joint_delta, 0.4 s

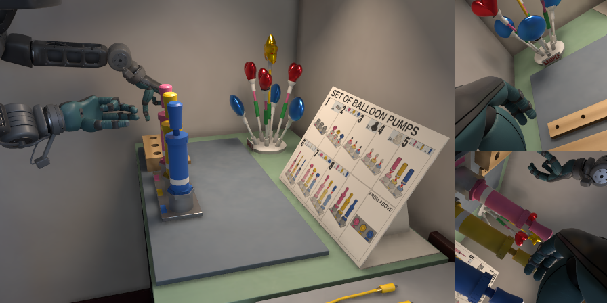R joints -56 14 -42 114 27 43 -136, 191 -39 1015, 93 -36 -2, 36 93 5, 44, tips 15 17 124, 24 77 126, 7 76 125, -10 40 66. L joints -44 15 12 126 11 -48 13, 297 353 895, -1 -1 -100, -98 -18 1, 61, tips 15 -9 125, 23 -84 126, 6 -85 126, -10 -40 66. Torso joints 531. Base. Camera 176 -911 1285, 25 89 -38, 96 -27 -1

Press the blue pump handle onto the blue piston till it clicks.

R495502498499497507500501t500500500i500500500m500500500r500500500 Lt500500500i500500500m500500500r500500500 B500500500
